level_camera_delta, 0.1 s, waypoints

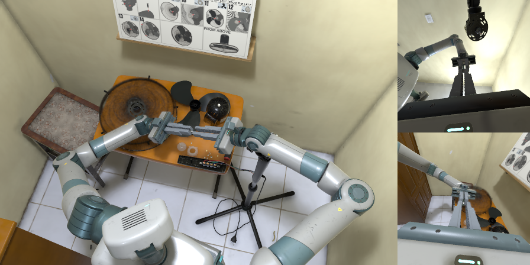R -39 1222 596, -79 50 36, 41 0 91, 13. L -76 1243 612, 79 -50 -36, 41 1 91, 5. Base. Camera 2259, -3 90 44, 100 3 0

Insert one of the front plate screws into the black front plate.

R509494496500500500500 L501499499501500499501 B500500500
